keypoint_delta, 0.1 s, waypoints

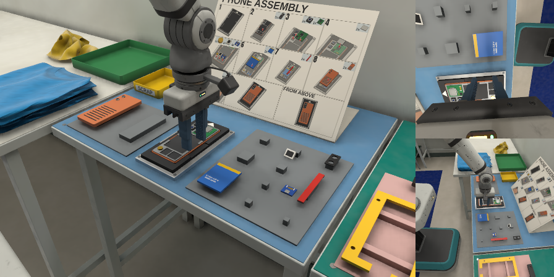R -35 383 592, -1 100 1, -61 0 -79, 34. Base. Camera 450, -1 54 84, 100 2 0

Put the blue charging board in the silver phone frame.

R605499451501501497501501497 B499500500
